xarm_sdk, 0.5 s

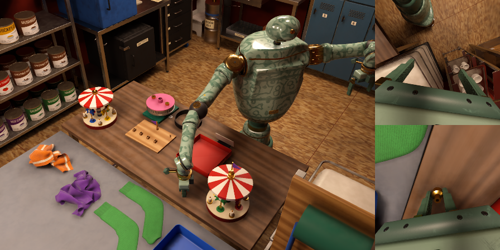R 461 -615 15, 0 1 -100, -96 27 0, 26. L 326 358 342, 0 0 -100, 0 100 0, 110. Base. Camera 1474 -896 1352, -73 21 -65, 28 96 1
right.set_servo_cartesian([461.3, -615.2, 15.2, 179.9, 0.4, -106.0])
right.set_gripper_position(201)
left.set_servo_cartesian([326.3, 357.6, 341.6, 180.0, 0.0, 180.0])
left.set_gripper_position(850)
base.move(0.0, 0.0, 0.0)

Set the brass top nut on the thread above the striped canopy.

right.set_servo_cartesian([461.8, -615.4, 39.4, 179.9, 0.4, -105.9])
right.set_gripper_position(124)
left.set_servo_cartesian([326.6, 357.0, 341.7, 180.0, 0.0, 180.0])
